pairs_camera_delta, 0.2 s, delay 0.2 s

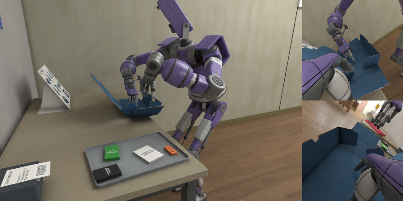R -112 30 1309, 1 96 29, 30 27 -92, 69, tips 15 -10 123, 15 104 124, 6 43 74, -10 40 66. L -11 -17 1039, 0 95 31, 41 28 -87, 86, tips 15 3 124, 24 -97 125, 6 -99 125, -10 -41 66. Base. Camera 1230, -1 -96 -29

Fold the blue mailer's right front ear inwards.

R: position x=-11 y=-37 z=+48 rotation rx=+0.6 ry=+0.8 rz=+0.6 grip=+2 thumb thumb_x=+0 thumb_y=-2 thumb_z=+0 index index_x=+1 index_y=+1 index_z=+0 middle middle_x=+0 middle_y=+0 middle_z=-1 ring ring_x=+0 ring_y=+0 ring_z=+0 | L: position x=-40 y=-24 z=+91 rotation rx=-1.3 ry=+0.1 rz=-0.5 grip=-1 thumb thumb_x=+0 thumb_y=+0 thumb_z=+0 index index_x=+0 index_y=+0 index_z=+0 middle middle_x=+0 middle_y=+2 middle_z=+0 ring ring_x=+0 ring_y=+0 ring_z=+0 | base forward=+0 left=+0 turn_left=+0.0
